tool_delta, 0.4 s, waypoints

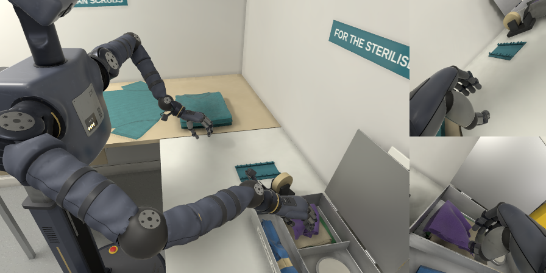R 275 675 540, 33 94 3, 94 -33 8, 20, tips 15 29 124, 21 64 125, 4 65 125, -13 65 122, -27 66 110. L -17 691 1040, 37 93 -9, -90 38 21, 45, tips 15 -17 124, 21 -77 126, 3 -77 125, -12 -77 121, -28 -80 109. Base. Camera 1611, -1 56 83, 100 1 0

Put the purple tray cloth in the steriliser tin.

R492507463523498507501t500499500m500500500r500501499l500499500 L500500500500500500499t500499500i500500500m500500500r500500500l500500500 B500500500
